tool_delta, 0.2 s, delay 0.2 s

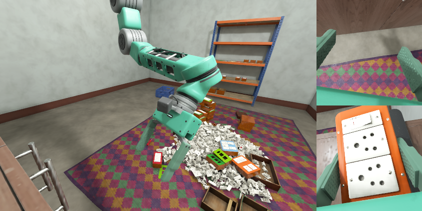R -90 82 -305, 68 65 -33, -43 0 -90, 80. L -6 249 248, -47 80 -36, -59 1 81, 104. Base. Camera 975, 1 39 92, 100 -3 0

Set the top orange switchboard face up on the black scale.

R481505528500500500482 L500501500500500500500 B500500500
